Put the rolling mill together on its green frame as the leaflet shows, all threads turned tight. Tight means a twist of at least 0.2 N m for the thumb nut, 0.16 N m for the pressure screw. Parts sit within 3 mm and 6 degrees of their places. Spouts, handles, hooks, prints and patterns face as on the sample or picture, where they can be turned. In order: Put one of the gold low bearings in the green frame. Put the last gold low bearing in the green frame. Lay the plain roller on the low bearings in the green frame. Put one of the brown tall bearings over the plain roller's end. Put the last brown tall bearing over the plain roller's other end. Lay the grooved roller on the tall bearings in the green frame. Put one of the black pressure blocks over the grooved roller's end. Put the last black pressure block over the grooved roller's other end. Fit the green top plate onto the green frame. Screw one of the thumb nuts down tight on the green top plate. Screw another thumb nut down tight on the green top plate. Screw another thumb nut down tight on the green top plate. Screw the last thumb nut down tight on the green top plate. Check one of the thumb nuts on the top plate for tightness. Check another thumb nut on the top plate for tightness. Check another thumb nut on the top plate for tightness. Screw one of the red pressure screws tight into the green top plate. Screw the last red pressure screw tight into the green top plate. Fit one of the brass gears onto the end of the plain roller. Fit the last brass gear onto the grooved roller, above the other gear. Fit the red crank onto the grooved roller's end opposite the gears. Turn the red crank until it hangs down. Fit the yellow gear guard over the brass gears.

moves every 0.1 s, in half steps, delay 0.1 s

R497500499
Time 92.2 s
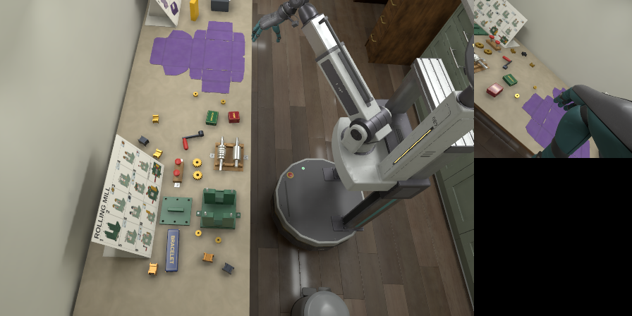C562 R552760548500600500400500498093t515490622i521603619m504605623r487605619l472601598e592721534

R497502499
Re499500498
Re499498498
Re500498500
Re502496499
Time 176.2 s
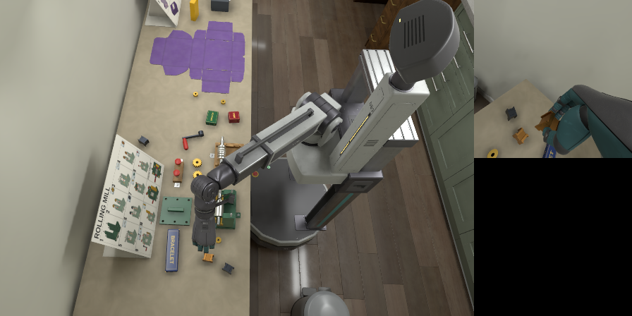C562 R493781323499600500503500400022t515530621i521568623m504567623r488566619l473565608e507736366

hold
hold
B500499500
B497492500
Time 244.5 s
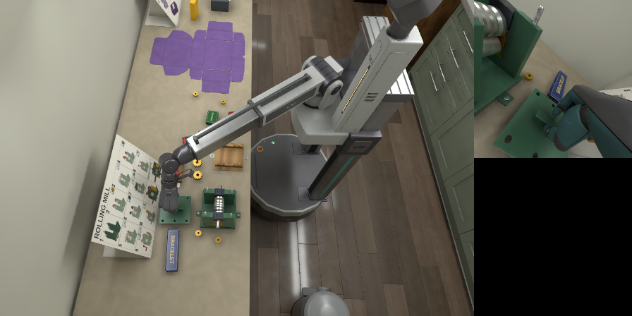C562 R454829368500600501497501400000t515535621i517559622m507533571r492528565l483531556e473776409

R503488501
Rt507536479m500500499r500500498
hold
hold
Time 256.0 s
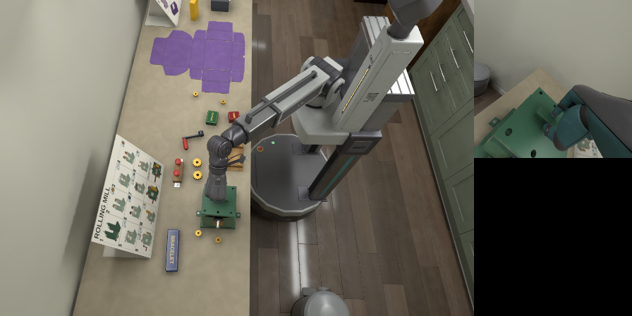C562 R500791365495600500498500400000t517536621i516560622m507533570r492528564l483531556e518744410

R497496503500496500500
R499494503500496500500
R499494503500496500500
hold
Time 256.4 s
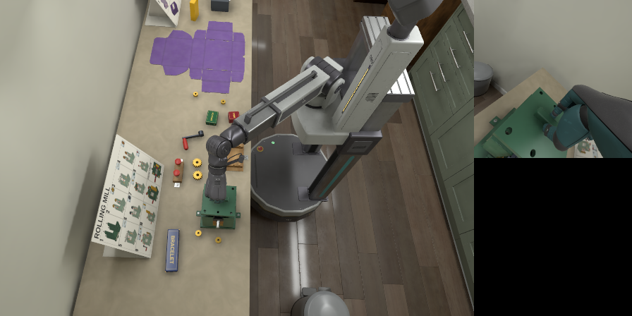C562 R500791365495600500501500400000t517536621i516560622m507533570r492528564l483531556e517744410

R499488503500498500500
hold
R499488503500498500500
hold
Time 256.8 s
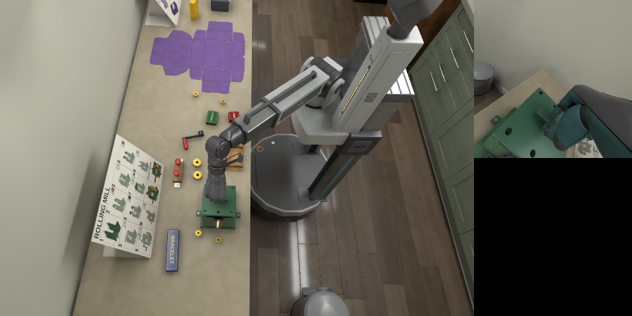C562 R500791365495600500502500400000t517536621i516560622m507533570r492528564l483531556e517744410

hold
R501490502
hold
hold
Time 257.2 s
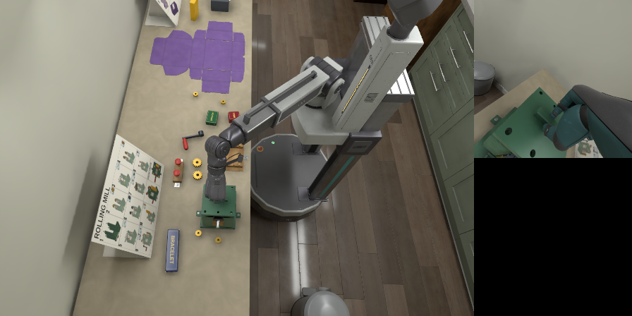C562 R500791365495600500503500400000t517536621i516560622m507533570r492528564l483531556e516744410

hold
hold
hold
hold
Rt504536477i507465483
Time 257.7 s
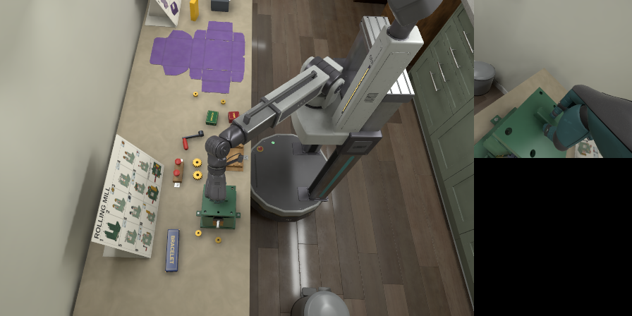C562 R500791365495600500503500400000t517536621i516560622m507533570r492528564l483531556e517744410

R499494503
R499496503
R501498502
R501498502
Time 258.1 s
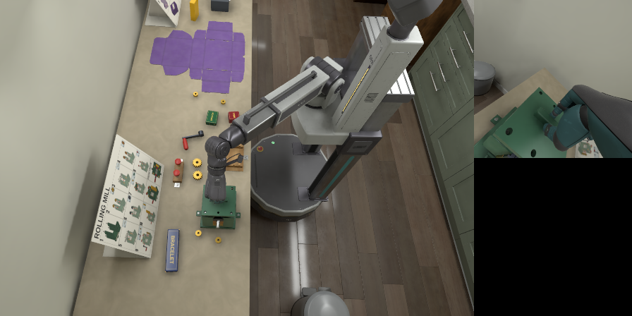C562 R500792365495600500503500400000t517536621i516561622m507533570r492528564l483531556e516744410

R501502502
R499504503
R499504503
R499502503
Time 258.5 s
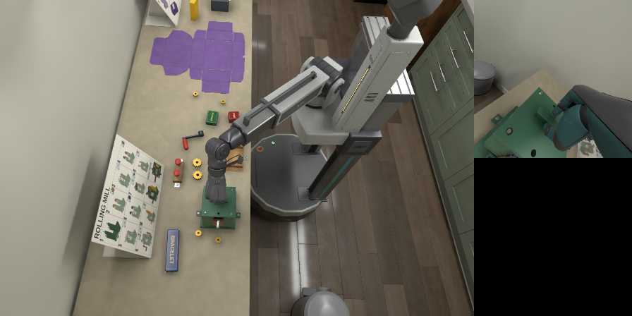C562 R500795365495600500503500400000t517536621i516561622m507533570r492528564l483531556e517747410

R499502503
R499500503
R501498504
R501496504
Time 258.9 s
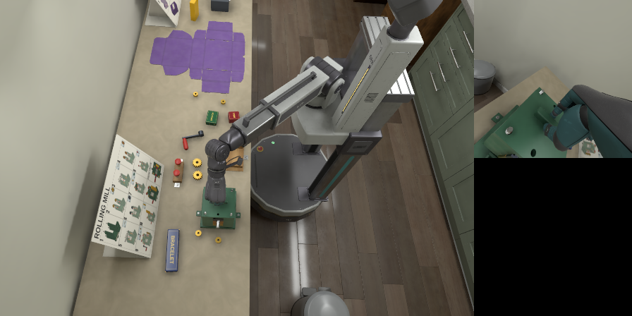C562 R500797365495600500503500400000t517536621i516561622m507533570r492528564l483531556e516749410

R501496502
hold
R499494503
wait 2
R499500503t501519491i503480493r500500499
Rt500499500i500499500r500500501
Ri500501500r499500500
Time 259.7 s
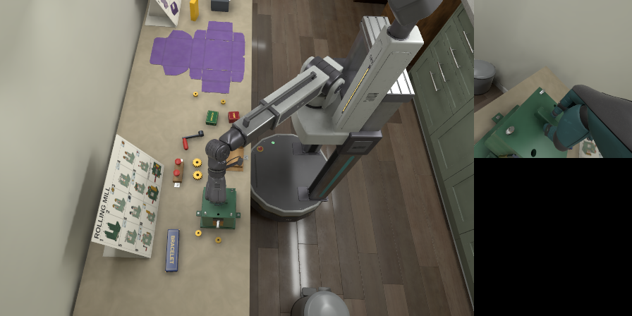C562 R500797365495600500503500400000t517536621i516561622m507533570r492528564l483531556e517749410

Rr500500499
Rt500500499i500501500r500500499
R499498503
R499488503t500496500i499504501m500500501r500500501
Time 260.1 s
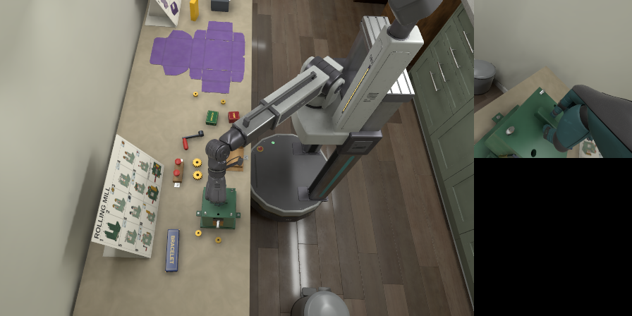C562 R500797365495600500503500400000t517534621i516563622m507533570r492528565l483531556e517749410

R498476501t499490501i499509501m500502505r500501506l500500502
R498466501t499491501i500507500m500501510l500500508
R499462503t499495501i500503500m500502512r499502509
R497472503r499502507l499501507
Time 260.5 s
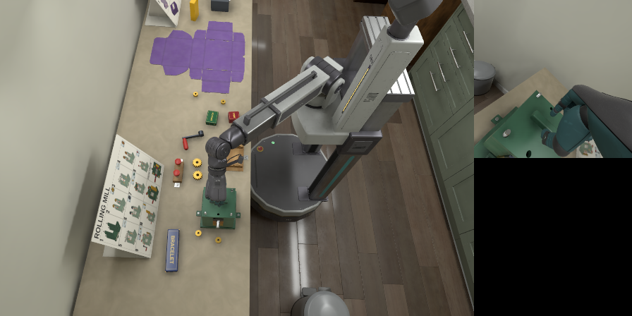C562 R500792365495600500503500400012t516525621i515571623m507534578r492529570l483530561e517746409

Ri500499500m499502504r500501503
Rm499501503r500501503l500502506
Rm500501503l500501505
hold
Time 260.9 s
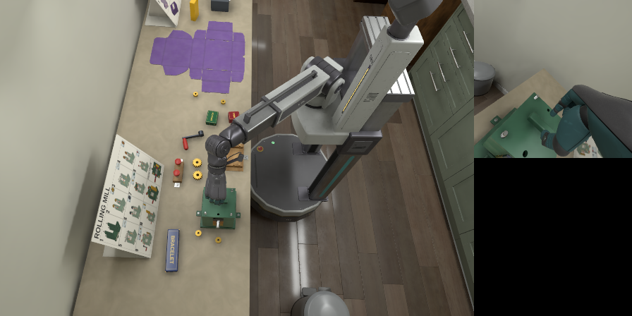C562 R500790365495600500503500400013t515525622i515570623m506536584r492531577l482532568e516743410

hold
Rm500500501
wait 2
Rt499499500i500502500m500501501
Rt499492502i501511501m499506511
Rt499480502i502521499m498525528
Rt500474501i506528497m499544533
